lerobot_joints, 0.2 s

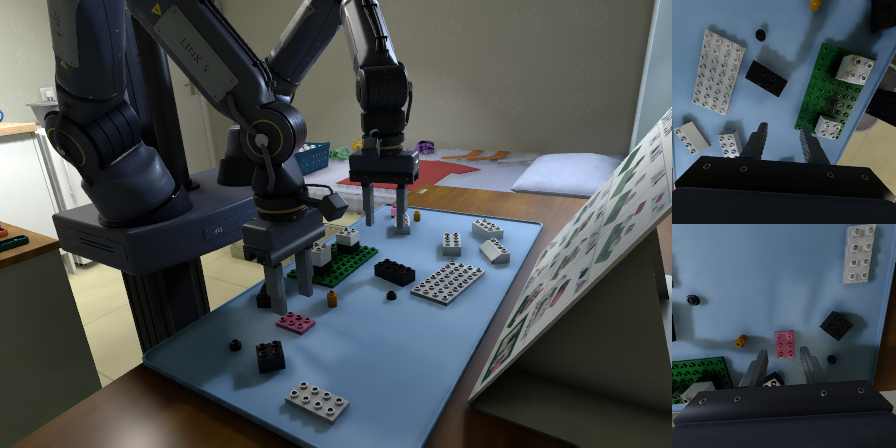R joints -7 40 -7 108 -27 36 25, 445 -190 51, 0 0 -100, -2 -100 0, 46. L joints -11 47 12 98 -37 50 -32, 462 56 83, 0 0 -100, -99 -17 0, 46. Torso joints 472. Base. Camera 801 -587 346, -53 77 -34, 83 55 -7
{"right_j1.pos": -6.8, "right_j2.pos": 39.7, "right_j3.pos": -6.6, "right_j4.pos": 107.9, "right_j5.pos": -27.1, "right_j6.pos": 36.3, "right_j7.pos": 25.3, "right_grip.pos": 41, "left_j1.pos": -11.3, "left_j2.pos": 46.7, "left_j3.pos": 12.4, "left_j4.pos": 98.0, "left_j5.pos": -37.3, "left_j6.pos": 50.1, "left_j7.pos": -31.8, "left_grip.pos": 42, "t1.pos": 472.4, "forward.pos": 0.0, "left.pos": 0.0, "turn_left.pos": 0.0}

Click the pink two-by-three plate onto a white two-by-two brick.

{"right_j1.pos": -6.8, "right_j2.pos": 39.7, "right_j3.pos": -6.6, "right_j4.pos": 107.9, "right_j5.pos": -27.1, "right_j6.pos": 36.4, "right_j7.pos": 25.3, "right_grip.pos": 41, "left_j1.pos": -6.0, "left_j2.pos": 46.5, "left_j3.pos": 11.2, "left_j4.pos": 94.1, "left_j5.pos": -36.7, "left_j6.pos": 51.1, "left_j7.pos": -36.2, "left_grip.pos": 42, "t1.pos": 472.4, "forward.pos": 0.0, "left.pos": 0.0, "turn_left.pos": 0.0}
